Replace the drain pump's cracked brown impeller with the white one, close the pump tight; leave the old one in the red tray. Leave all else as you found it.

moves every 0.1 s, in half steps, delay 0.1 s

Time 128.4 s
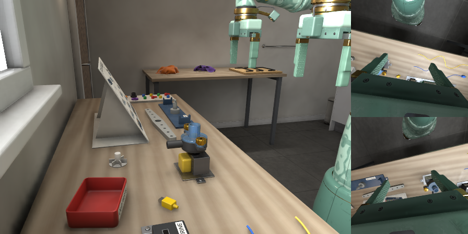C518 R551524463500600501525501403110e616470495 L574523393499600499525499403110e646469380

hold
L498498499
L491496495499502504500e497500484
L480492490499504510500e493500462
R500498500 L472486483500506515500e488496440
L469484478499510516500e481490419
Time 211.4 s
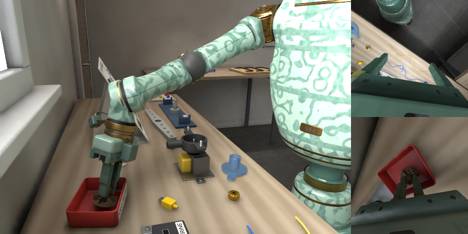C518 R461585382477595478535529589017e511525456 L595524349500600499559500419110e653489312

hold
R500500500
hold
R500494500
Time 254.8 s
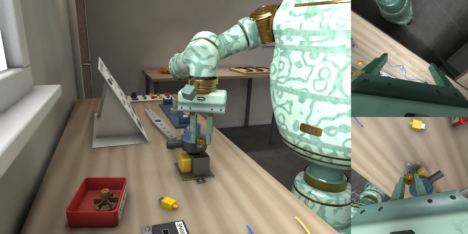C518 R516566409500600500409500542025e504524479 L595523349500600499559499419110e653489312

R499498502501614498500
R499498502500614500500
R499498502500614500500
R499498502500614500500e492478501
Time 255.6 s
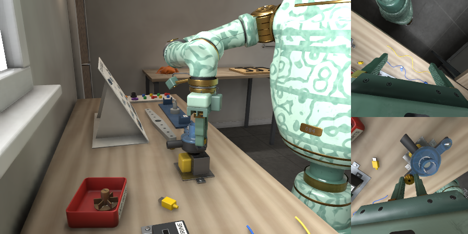C518 R516566409500600499550501587025e500514480 L595523349500600499559500419110e653489312

R499498502503612500500e496480499
R499498502503612500500
R500498503501614498500
R500498503501614498500
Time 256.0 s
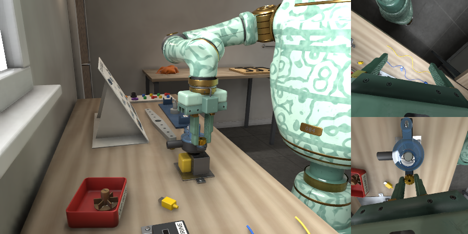C518 R516566409500600499598500522025e499509480 L595524349500600499559499419110e653489312

R500498503501614498500
R500498503501614498500
R500498503501610498500
R500500500500496500500
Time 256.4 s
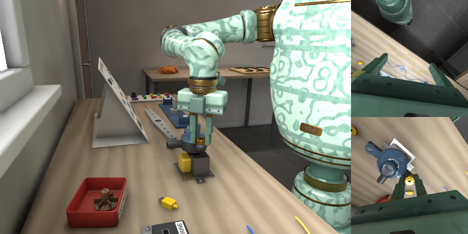C518 R516566409500600500583500444025e498504479 L595524349500600499559499419110e653489312

hold
hold
hold
hold
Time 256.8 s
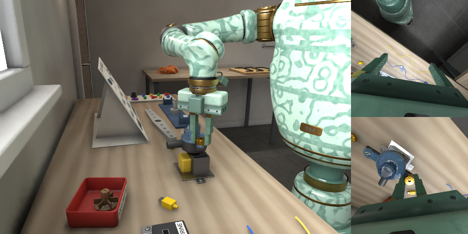C518 R516566409500600500588500452024e498505479 L595524349500600499559500419110e653489312

R502500501500520500500
R502500501500544500500
R500500500500558500500
R500500500500562500500
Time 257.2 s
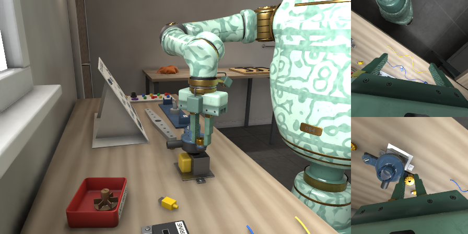C518 R516566409500600500574500433025e498503479 L595524349500600499559499419110e653489312

R499500502500562500500
R499498502500560500500
R499498502500560500500
R499498502502556501500
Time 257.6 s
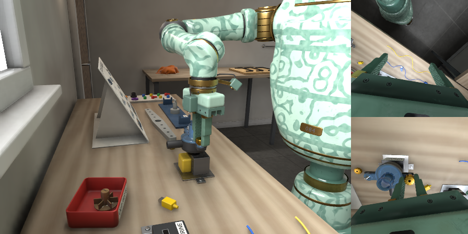C518 R516566409500600500539500408025e498500479 L595524349500600499559500419110e653489312

R499498502502536501500
R499498502500516500500
hold
hold
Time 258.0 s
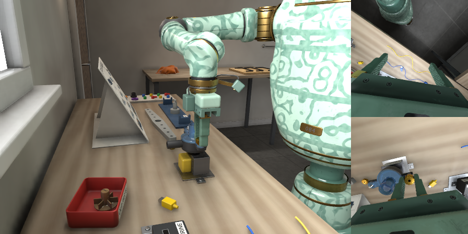C518 R515566409500600500525500403025e498499478 L595524349500600499559500419110e653489312

hold
R500498500500502500511
hold
hold
R502500501
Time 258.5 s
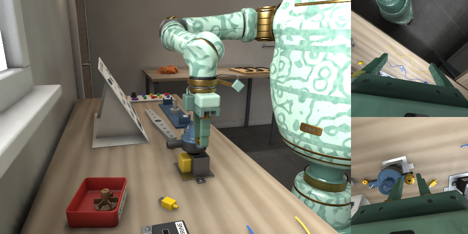C518 R515566409500600500524500403036e498499478 L595523349500600499559499419110e653489312

R502496501
R502470501e499488502
R500438503500496500500e498470506
R494414513500478500500
R489412530500456500500
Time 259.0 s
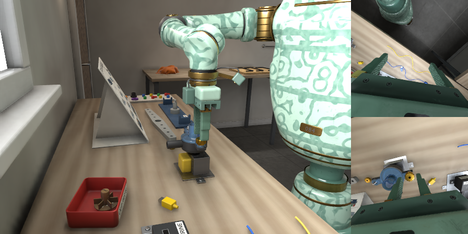C518 R515557410500600500526500404036e497494480 L595523349500600499559499419110e653489312

R479452560500426500500
R469500586500400500503
R463532596500388500500
R463544596502386501500
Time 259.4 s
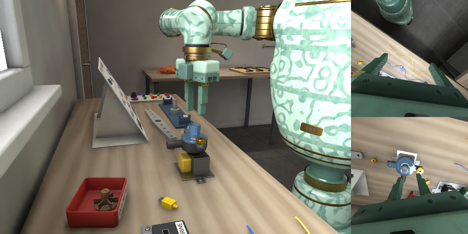C518 R510550423500600499575500434039e498496497 L595524349500600500559500419110e653489312

R466546596502386501500
R467546594502386501500
R465548593500386500500
R465552590500386500500
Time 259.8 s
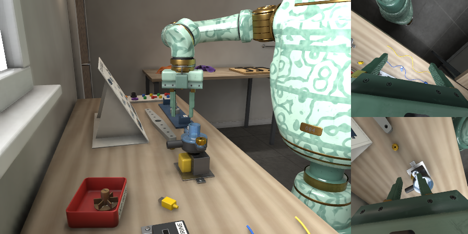C518 R503560443500600499599500511039e504504518 L595523349500600500559500419110e653489312

R470564581502386501500
R476574568502392501500
R486578540500424500500
R495570516499462502500
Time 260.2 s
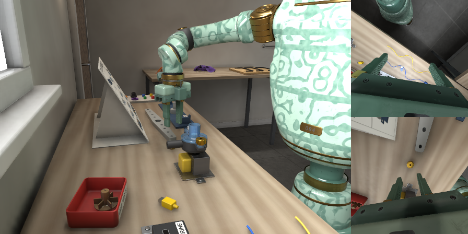C518 R497574459500600500563500578039e510507529 L595523349500600499559500419110e653489312

R500542503499486502500
hold
hold
R500498500
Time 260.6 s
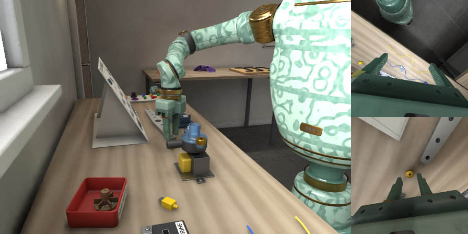C518 R496582460500600500554500584039e511509529 L595523349500600499559500419110e653489312

R500504500
R500524500
R501544498
R501544498
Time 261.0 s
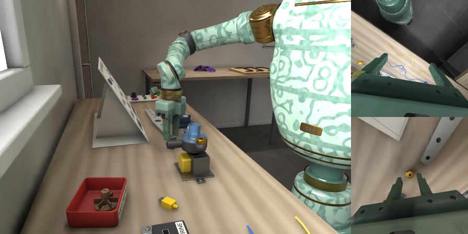C518 R496585460500600500554500584039e511511528 L595524349500600499559499419110e653489312

R501534498
R502518501
hold
hold
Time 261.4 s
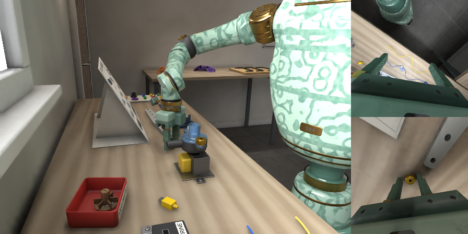C518 R496591460500600500554500584039e511514527 L595524349500600499559499419110e653489312

hold
R500498500500500500461
hold
hold
hold
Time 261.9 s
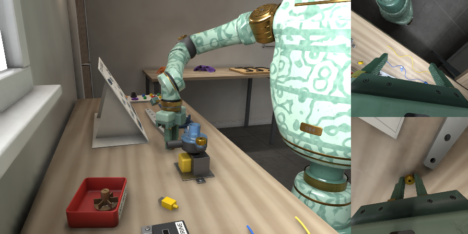C518 R496591460500600500554500584025e511513527 L595524349500600499559499419110e653489312

hold
hold
R501480498
R504460495500494500500
R506446489500462500500
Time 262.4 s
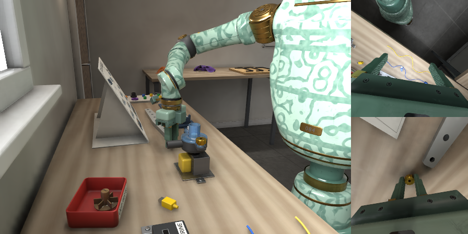C518 R497587459500600499553501585025e511512527 L595523349500600499559499419110e653489312

R510444482502428501500
R512444476502412501500
R514448473500408500500
R517450470501408498500
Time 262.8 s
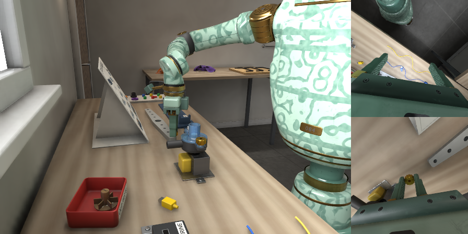C518 R499576455499600500497500600025e509510525 L595524349500600499559499419110e653489312

R518452466501408498500
R519452464500408500500
R519454464498408499500
R519454464498408499500
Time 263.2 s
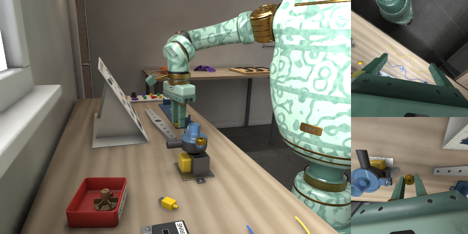C518 R503566447500600500435500576025e506509519 L595524349500600499559499419110e653489312

R520456462500408500500
R523462459500408500500
R523470456500412500500
R518498466500428500500
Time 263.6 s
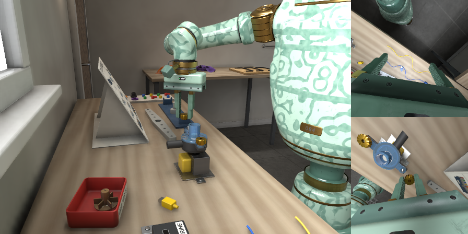C518 R507558439499600500402499519025e502510510 L595524349500600499559499419110e653489312

R512526479500448500500
R506526492498472499500
hold
R502500501500500500500
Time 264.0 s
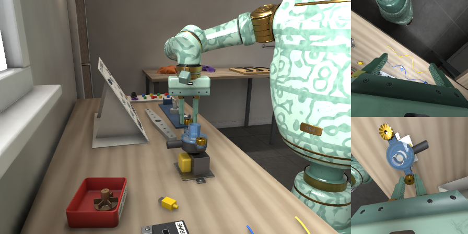C518 R509562436500600500400500495025e502513507 L595523349500600499559499419110e653489312

hold
hold
R500500500500474500500
R500502500500448500500
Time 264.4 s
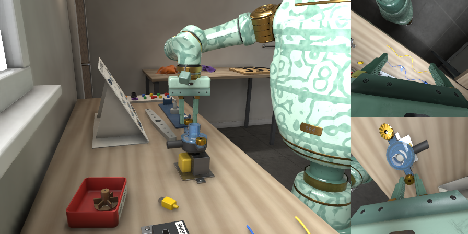C518 R509562436500600500401500488025e502514507 L595524349500600499559499419110e653489312

R500502500500436500500
R501502498500440500500
R503506500500462500500
R502510501
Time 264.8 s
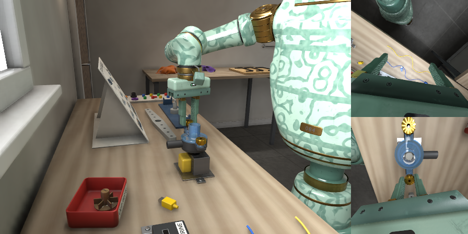C518 R509563436500600501413500451025e503516507 L595524349500600499559500419110e653489312

R500512500
R500512500500508500500
R500506500500548500500
R498504499500592500500
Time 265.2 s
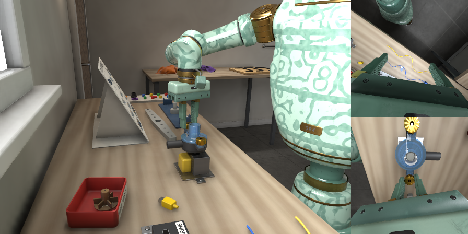C518 R509565436500600501407500462025e503517507 L595523349500600499559499419110e653489312

R498504499500614500500
R498504499500618500500
R498504499500620500500
R497504500500620500500
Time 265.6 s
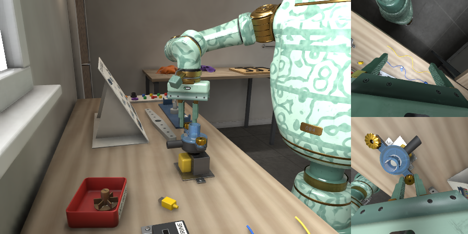C518 R509565436500600500410500543025e502513507 L595523350500600499559499419110e653489312

R497504500500620500500
R497504500502620501500
R497502500502620501500
R497502500500620500500
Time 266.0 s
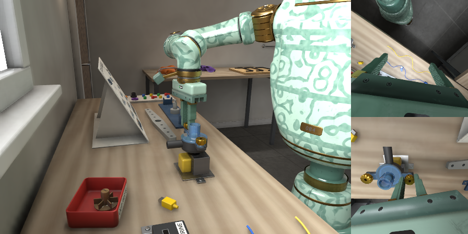C518 R509565436500600500474500596025e501509508 L595523349500600499559499419110e653489312

R500502500500620500500
R500502500502622501500
R500502500500622500500
R500502500500620500500
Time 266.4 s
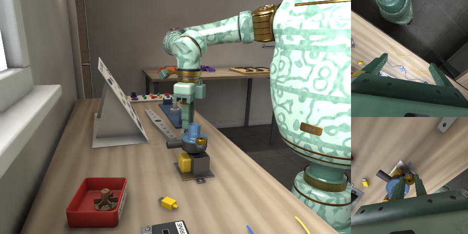C518 R509565436500600500557500582025e501506508 L595523349500600499559499419110e653489312

R500502500501620498500
R500502500500620500500
R500502500500620500500
R500502500501620498500
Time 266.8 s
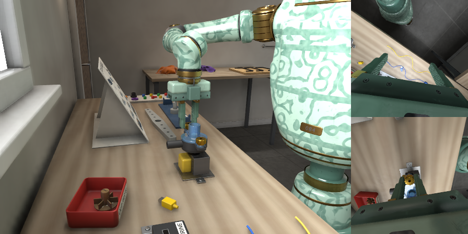C518 R509565436500600500599500511025e500503508 L595523349500600499559499419110e653489312

R498502499500620500500
R498502499500620500500
R498502499500620500500
R498502499500620500500
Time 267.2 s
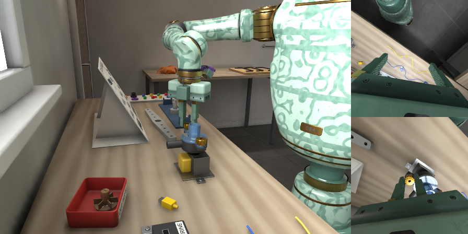C518 R509565436500600500573500432025e500500507 L595523349500600499559500419110e653489312

R498502499500620500500
R498502499500620500500
R498502499500620500500
R498502499500614500500
